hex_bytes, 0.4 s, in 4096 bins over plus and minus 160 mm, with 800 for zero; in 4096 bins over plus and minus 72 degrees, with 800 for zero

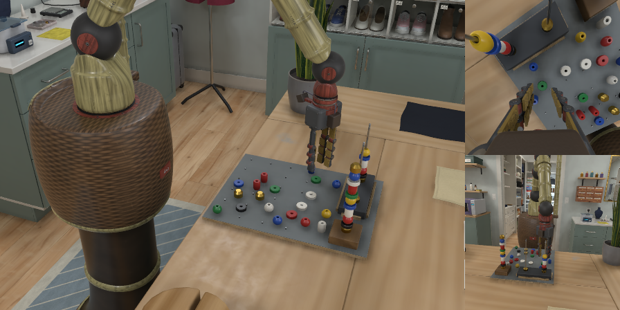R 236 752 1163, 0 100 0, -76 0 -64, 41. Base. Camera 833, 0 53 85, 100 0 0

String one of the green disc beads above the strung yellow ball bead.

802806920800800800AFA800800800
